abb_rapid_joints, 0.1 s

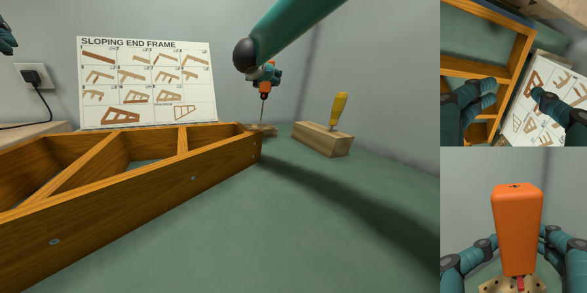R joints 113 25 -120 54 -140 63 26, 801 -168 226, 87 -44 -23, -46 -89 -1, 35, tips 0 -23 143, 12 29 147, -12 29 148. L joints 129 97 -101 113 -81 75 70, 482 353 290, 35 1 -94, 82 49 31, 44, tips 0 31 145, 12 -30 147, -12 -30 147. Torso joints 456. Base. Head 0 25. Camera 199 0 234, 91 0 -42, 0 -100 0
T_ROB_R: MoveAbsJ [113.3,25.0,-120.1,54.4,-140.5,63.3,25.8], vmax, fine, tool0;
T_ROB_R: g_MoveTo 35.0;
T_ROB_R: Set_thumb [0.0,-23.0,142.9];
T_ROB_R: Set_index [11.5,28.9,147.4];
T_ROB_R: Set_middle [-11.5,29.3,147.5];
T_ROB_L: MoveAbsJ [129.2,97.4,-100.7,113.1,-81.0,75.5,70.3], vmax, fine, tool0;
T_ROB_L: g_MoveTo 43.6;
T_ROB_L: Set_thumb [0.0,30.8,145.3];
T_ROB_L: Set_index [11.5,-29.9,146.6];
T_ROB_L: Set_middle [-11.5,-30.0,146.7];
Set_torso [456.3];
Set_base [0.0,0.0,0.0];
Set_head [0.0,24.9];

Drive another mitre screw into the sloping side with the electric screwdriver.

T_ROB_R: MoveAbsJ [113.0,25.4,-120.5,54.3,-141.4,61.6,25.2], vmax, fine, tool0;
T_ROB_R: g_MoveTo 19.8;
T_ROB_R: Set_thumb [0.0,10.7,125.1];
T_ROB_R: Set_index [11.5,-0.4,137.3];
T_ROB_R: Set_middle [-11.5,-1.0,137.3];
T_ROB_L: MoveAbsJ [129.2,97.4,-100.8,113.2,-81.0,75.4,70.3], vmax, fine, tool0;
T_ROB_L: g_MoveTo 43.4;
T_ROB_L: Set_thumb [0.0,30.9,145.3];
T_ROB_L: Set_index [11.5,-30.0,146.5];
T_ROB_L: Set_middle [-11.5,-29.6,146.6];
Set_base [-0.1,0.0,0.0];
